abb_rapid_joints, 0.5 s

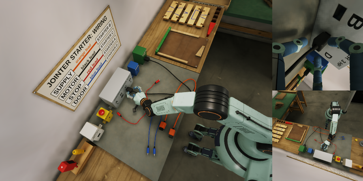R joints -10 47 96 48 -39 -23, 701 7 60, 81 -33 -49, 43 -23 87, 46, tips 0 -31 147, 27 16 146, -27 16 147. Torso joints 281. Base. Camera 415 275 908, 29 -31 -91, -87 -48 -11
MoveAbsJ [-9.6,47.0,96.2,48.2,-38.6,-22.9], vmax, fine, tool0;
g_MoveTo 46.2;
Set_thumb [0.0,-30.9,146.6];
Set_index [26.7,15.7,146.4];
Set_middle [-27.3,15.6,146.8];
Set_torso [281.3];
Set_base [0.0,0.0,0.0];

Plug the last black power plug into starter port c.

MoveAbsJ [-5.5,43.3,99.7,31.9,-30.9,8.2], vmax, fine, tool0;
g_MoveTo 35.3;
Set_thumb [0.0,-25.9,146.6];
Set_index [22.7,12.7,146.4];
Set_middle [-22.1,12.5,146.7];
Set_base [-0.1,0.0,0.0];
